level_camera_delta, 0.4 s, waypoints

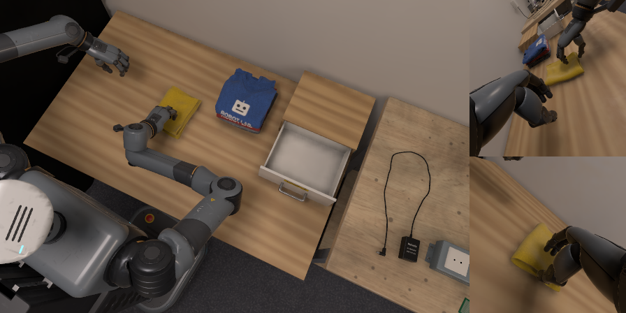R -276 1143 499, 6 99 12, 42 -14 90, 43, tips 17 19 123, 26 77 124, 6 79 124, -15 79 121. L -437 1048 663, 0 100 -1, -99 0 13, 28, tips 17 -24 123, 26 -69 124, 6 -69 124, -15 -69 121. Base. Camera 1196, 0 95 30, 100 0 0

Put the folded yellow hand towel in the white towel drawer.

R499530498500501500505t500495500i500502500m500499500r500501500 L500500500500500500499t500501500i500500500m500499500r500500500 B500500500
